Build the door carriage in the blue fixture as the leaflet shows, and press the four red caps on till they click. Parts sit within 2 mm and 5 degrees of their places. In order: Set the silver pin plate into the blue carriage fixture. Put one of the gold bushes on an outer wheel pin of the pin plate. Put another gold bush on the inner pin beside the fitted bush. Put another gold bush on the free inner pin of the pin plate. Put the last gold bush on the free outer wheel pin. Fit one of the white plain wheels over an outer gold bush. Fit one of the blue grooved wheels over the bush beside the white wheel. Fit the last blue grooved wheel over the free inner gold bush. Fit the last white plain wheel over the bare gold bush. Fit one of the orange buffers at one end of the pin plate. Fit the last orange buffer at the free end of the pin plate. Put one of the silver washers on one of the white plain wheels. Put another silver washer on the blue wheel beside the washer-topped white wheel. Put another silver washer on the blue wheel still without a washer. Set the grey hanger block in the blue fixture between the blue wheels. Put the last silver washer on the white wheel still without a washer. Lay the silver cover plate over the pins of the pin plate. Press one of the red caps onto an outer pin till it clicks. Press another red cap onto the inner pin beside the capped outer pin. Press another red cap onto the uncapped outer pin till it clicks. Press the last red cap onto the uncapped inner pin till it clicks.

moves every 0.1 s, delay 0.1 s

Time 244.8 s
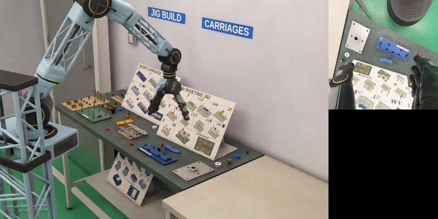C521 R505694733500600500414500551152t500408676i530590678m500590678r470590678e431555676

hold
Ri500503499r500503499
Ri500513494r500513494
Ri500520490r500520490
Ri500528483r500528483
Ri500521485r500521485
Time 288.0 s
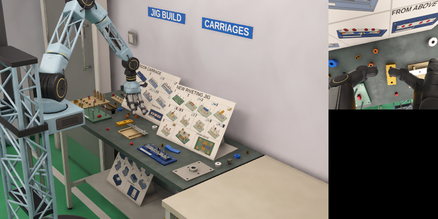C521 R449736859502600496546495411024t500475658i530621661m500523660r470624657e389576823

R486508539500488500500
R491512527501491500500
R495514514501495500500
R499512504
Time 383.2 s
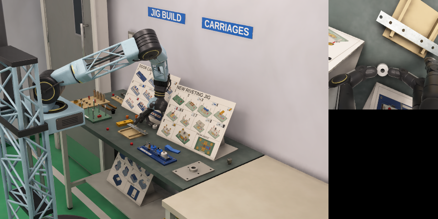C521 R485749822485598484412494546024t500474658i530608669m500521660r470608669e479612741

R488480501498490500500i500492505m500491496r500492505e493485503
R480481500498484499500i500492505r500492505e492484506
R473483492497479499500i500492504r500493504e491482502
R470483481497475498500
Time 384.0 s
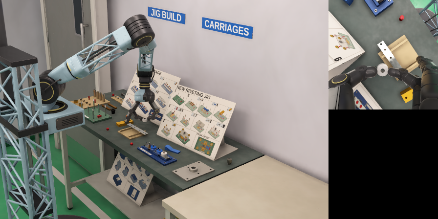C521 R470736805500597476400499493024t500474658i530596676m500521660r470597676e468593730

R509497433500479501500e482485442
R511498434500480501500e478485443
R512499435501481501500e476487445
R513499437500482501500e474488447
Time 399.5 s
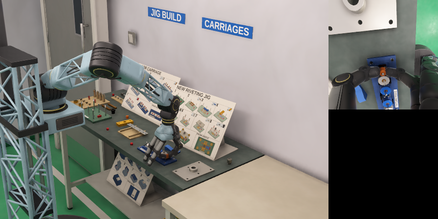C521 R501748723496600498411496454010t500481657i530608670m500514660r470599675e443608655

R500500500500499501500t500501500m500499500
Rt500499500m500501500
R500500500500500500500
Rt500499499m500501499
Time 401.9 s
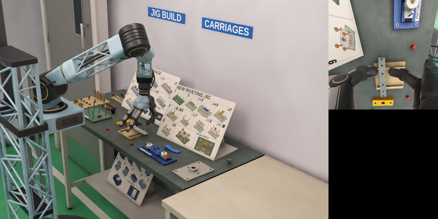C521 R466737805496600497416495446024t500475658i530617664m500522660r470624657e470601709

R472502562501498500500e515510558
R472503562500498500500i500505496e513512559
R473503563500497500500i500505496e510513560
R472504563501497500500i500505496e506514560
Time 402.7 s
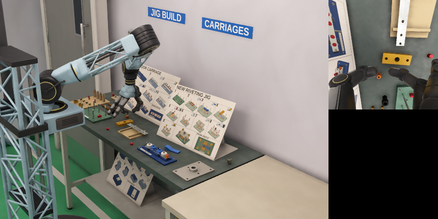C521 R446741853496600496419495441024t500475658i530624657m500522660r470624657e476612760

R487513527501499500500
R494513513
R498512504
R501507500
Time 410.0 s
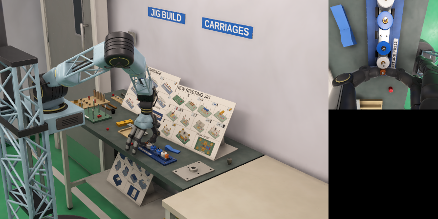C521 R475748756497600498421496439010t500481657i530594676m500514660r470594676e455603673

R500501500500499500500t500503499m500496498
Rt500500501m500499500
Rt500499500m500501500
hold
Rt500499500m500501500
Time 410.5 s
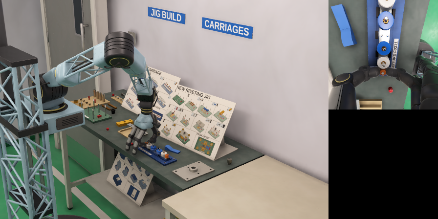C521 R475748756497600498421496438013t500480658i530594676m500516660r470594676e455603673

R500500500t500498500i500502499m500501500r500502499
R500499500t500494500i500506498m500506500r500506497
R500497500t500493501i500517491m500508500r500516492
R499491500t500496500i500520489m500505500r500517491
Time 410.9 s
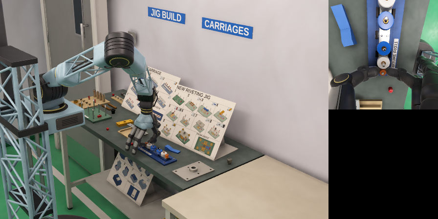C521 R475747756497600498421496438022t500476658i530601673m500521660r470601673e455602673

R499484501500501500500t500499500i500519488r500516490
R497480506500503500500t500501500i500514490r500513490
R494481514500507500500i500508493r500511491e497488508
R488484531500514501500i500505496r500508493e506490521
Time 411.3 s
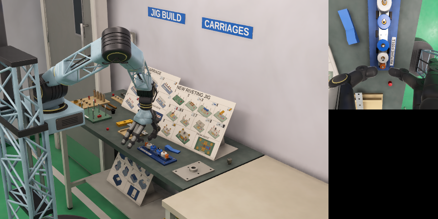C521 R473739760497600498417496445025t500475658i530621660m500523660r470621660e452597675

R481488546500521501500i500503497e514490535
R477490557500526500500i500505496e519489547
R475491561500528500500r500501499e519489552
R474492561501529500500i500503497e517491555
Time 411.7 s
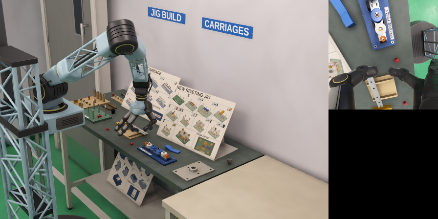C521 R463735784496600499402496480024t500475658i530625657m500523660r470624657e459592693

R474493561501529500500e514491556
R474493562501529501500e511491558
R474493562501529501500e507492559
R475493561501528500500e504493558
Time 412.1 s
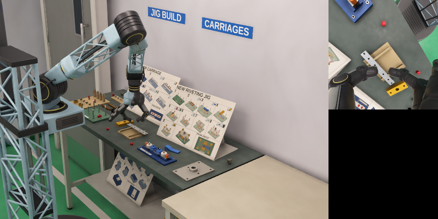C521 R454732807495600500402495517024t500475658i530625656m500523660r470624657e463588718

R475493560502528500500e501494556
R475494559502528500500e497494557
R475495559501528500500
R475495558501527500500
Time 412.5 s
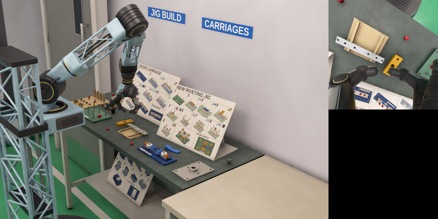C521 R442730835497600503420496560024t500475658i530625656m500523660r470624657e462585744

R475495557501527500500e489496555
R476496555502527500500e487499552
R476497556502527500500e484500552
R476498556501527499500e481501553
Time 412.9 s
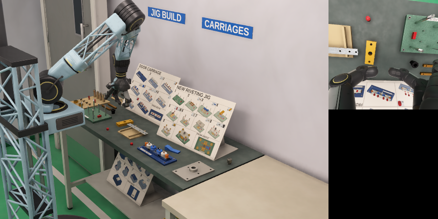C521 R432728859498600504449495586024t500475658i530625656m500523660r470624657e457584767

R476498557501527499500
R477499556501527499500
R477499556501528500500
R478500557501530500500e477510550
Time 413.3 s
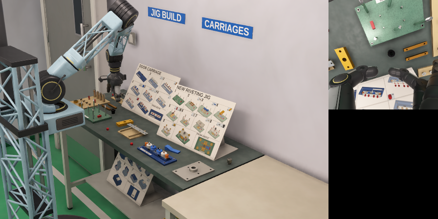C521 R422728883501600504488496599024t500475658i530625656m500523660r470624657e447585790

R480502558500531499500e476514549
R483503560500534499500e473517550
R484504562500538500500e471520549
R489506564501544500500e470524549
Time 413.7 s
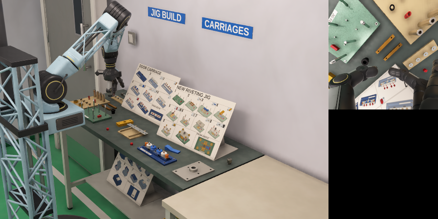C521 R416729905503600501533498594024t500475658i530625656m500523660r470624657e436593811

R494509565501548501500e470529549
R498510565501550501500e470534547
R501511562501551501500e471537543
R503513555501547501500e473538537
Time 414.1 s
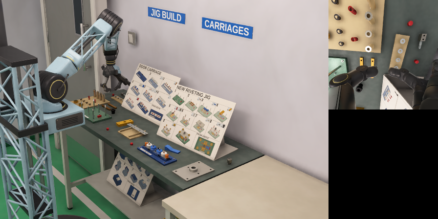C521 R414734935501600499591500541024t500475658i530625656m500523660r470624657e424608832

R504513547502542501500e477536531
R505514536502533500500e483533524
R505515526502524500500
R504515514501513500500
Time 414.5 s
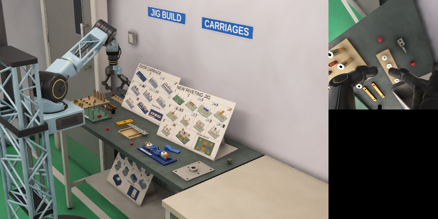C521 R416741949499600499600501498024t500475658i530625656m500523660r470624657e416623843

R502513505
R501508500
R501503499501500499500
hold
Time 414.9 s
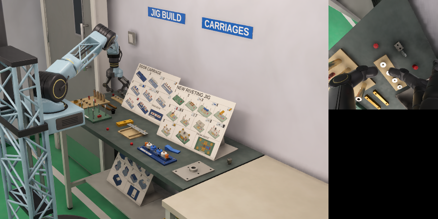C521 R416743950500600500600500496024t500475658i530625656m500523660r470624657e415626844

hold
R500505499500503500500t500501500m500498500
R499510499500506500500i500499501
R498513499500505500500t500503499i500497503m500496498r500498502
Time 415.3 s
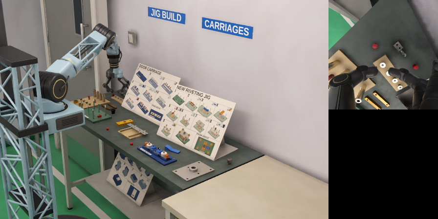C521 R416746949500600500600500491022t500476658i530625657m500521660r470624657e414626845

R499512499t500503500i500500501m500498500r500501500
R500510499500501500500t500501499i500499501m500498499r500500501
R500506500t500500501i500501499m500500501r500501499
R500503500t500500499m500499500r500499500
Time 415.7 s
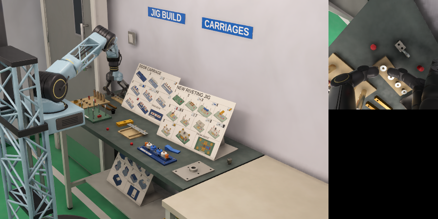C521 R416750949500600500599500489018t500478657i530623658m500519659r470624658e414628846

Rt500502499i500499501m500496498r500498501
Rt500501500i500502498m500500501r500503497
Ri500502498m500501501r500503497
R500499500t500501501i500502498m500500501r500506495
Rt500504500m500496500
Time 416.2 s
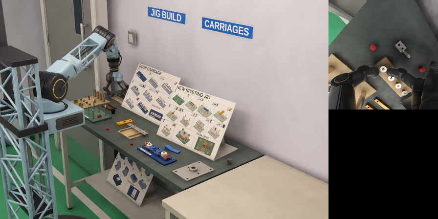C521 R416750949500600500599500489017t500479658i530623659m500518660r470619662e414629846

R500499500t500505500m500495500
Rt500505500m500495500
Rt500504500m500495500
Rt500500499i500502498m500497498
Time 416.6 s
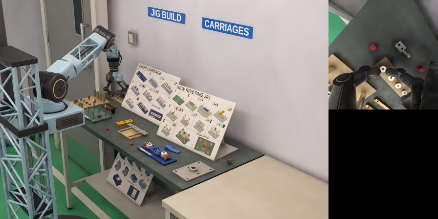C521 R416750949500600500599500489010t500482658i530622659m500515661r470624657e414628846

Rt500502498i500499501m500494496r500497502
Rt500503497i500495504m500492495r500492506
Ri500492506r500493506
Rt500505497i500491507m500492496r500492506
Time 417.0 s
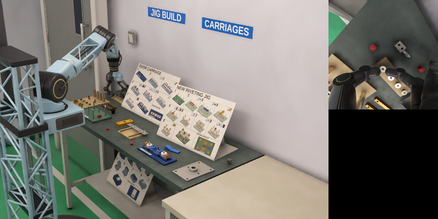C521 R416750949500600500599500489010t500481658i530617664m500515660r470618662e414629846

Ri500492506r500492506
Ri500492505r500492506
Ri500495503r500492505
Ri500496503r500492505
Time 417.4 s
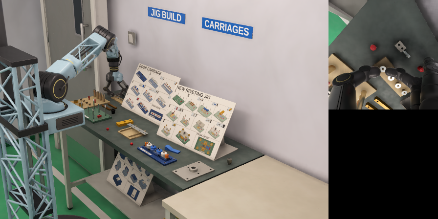C521 R416750949500600500599500489010t500481658i530607670m500515660r470609669e414629846

Ri500494503
R500498500i500496502r500494503
R500491500i500499500
R499483499i500497501r500495502
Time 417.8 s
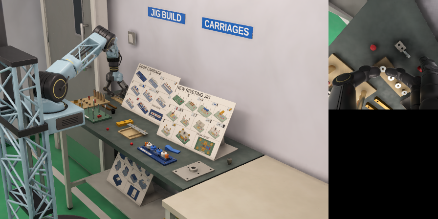C521 R416749949500600500599500489010t500481658i530602673m500515660r470602673e414628845

R494475497500502500500i500495502r500495502
R487471492500505499500
R476469481500510498500i500495502r500496502e492458487
R468469468500515497500e488448482
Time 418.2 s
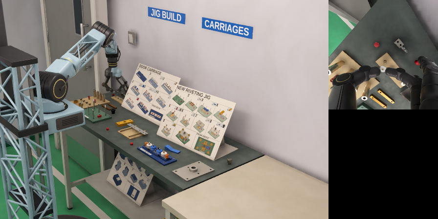C521 R412739947501600500599499484010t500481658i530598675m500515660r470597675e412615842

R471473456500519497500
R480479447500521498500
R494485439499523499500
R505489435499523499500
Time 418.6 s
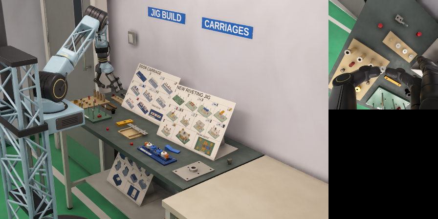C521 R402728924505600500588495454010t500481658i530595676m500515660r470594677e406591830

R515493434499522500500e501460466
R522497435499520500500e506466466
R527500436499519501500e508471468
R529501437499519501500e507474469
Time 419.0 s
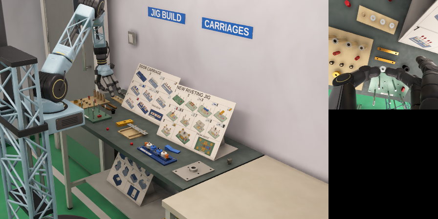C521 R409726897505600498571495429010t500481658i530595676m500515660r470594677e406575816

R530502437499519501500e507477469
R532502437499518501500e508480470
R532502438499517501500e508482470
R532502439499517500500e508484471
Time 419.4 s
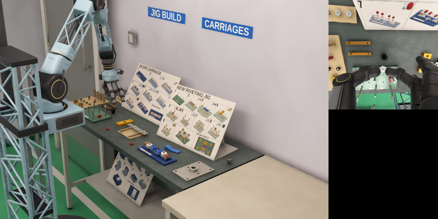C521 R422727871503600497549496413010t500481658i530595676m500515660r470594677e409566802

R532503439499518500500
R532503439500518501500
R532504439500517501500
R533503439500517500500e511491472
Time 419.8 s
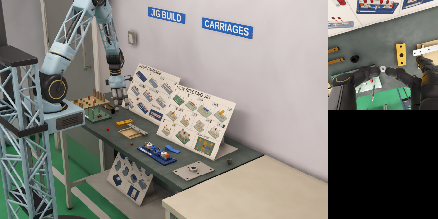C521 R434728848502600497528497404010t500481658i530595676m500515660r470594677e413560790

R533503440500517500500e513492472
R533503440500517500500e513494472
R533504439500517500500e513495473
R532504439500517500500e514497472
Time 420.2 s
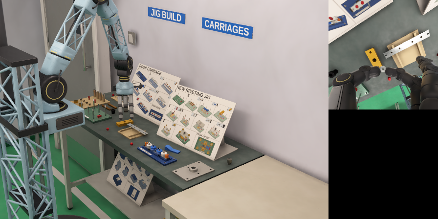C521 R449730820501600498500498400010t500481658i530595676m500515660r470594677e419557778

R532503439500517500500e514497471
R533503440500518500500e515499471
R533503440500518500500e516500471
R533504439500517500500e516501470
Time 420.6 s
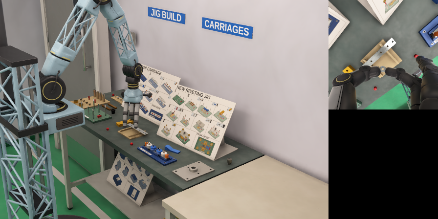C521 R462731794500600499475499403010t500481658i530595676m500515660r470594677e425556764

R533504439500517500500e516503469
R532504440500517500500e516504468
R532504439500517500500e516505468
R533504439500517499500e516506468
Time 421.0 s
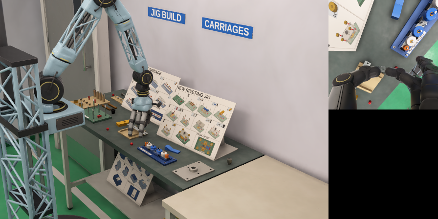C521 R474733772499600499454499411010t500481658i530595676m500515660r470594677e433558750

R533504439500517499500e516507468
R532505441500517500500e515509469
R530506443500517500500e515511471
R529506446500516499500e514511473
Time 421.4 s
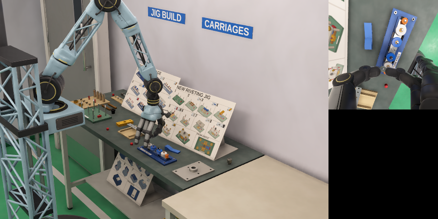C521 R488735746499600500433500425010t500481658i530595676m500515660r470594677e439562736

R524507455499513499500e513510477
R518509466499509499500e512511483
R510511482500505499500e511509492
R504510493e509507499
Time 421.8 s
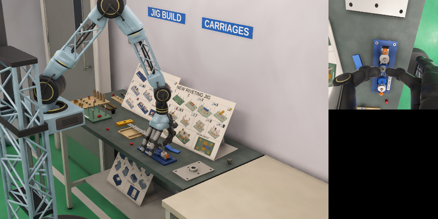C521 R497738729500600500422500438010t500481658i530595676m500515660r470594677e444566728

R500507499e505504502
R500502501499500500500e501502502
Re500500501
hold
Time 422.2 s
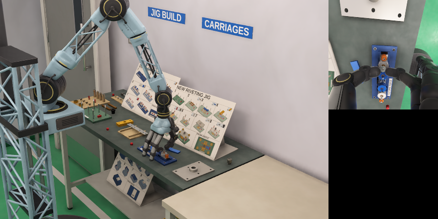C521 R497741728500600500421500438010t500481658i530595676m500515660r470594677e446567728

hold
hold
R499501499
R499502498
R499504498
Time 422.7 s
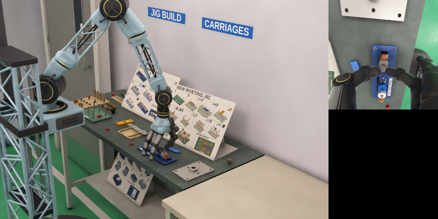C521 R497741728500600500421500438010t500481658i530595676m500515660r470594677e446568728

R499505499
R500505500
R500505500
R500504500
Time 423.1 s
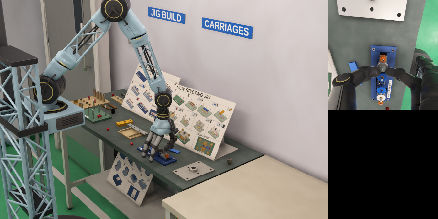C521 R497743728500600500421500438010t500481658i530595676m500515660r470594677e448569728

R500504500
hold
hold
hold
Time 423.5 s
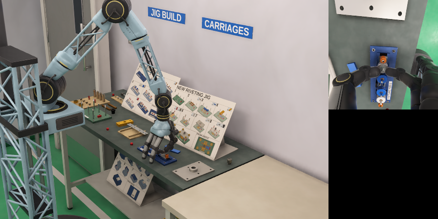C521 R497744728500600500421500438010t500481658i530595676m500515660r470594677e448570728

Rt500504498m500494497
Rt500501499m500498499
Rt500499500m500501500
hold
Rt500498500m500502500
Rt500496500i500513493m500505500r500514493
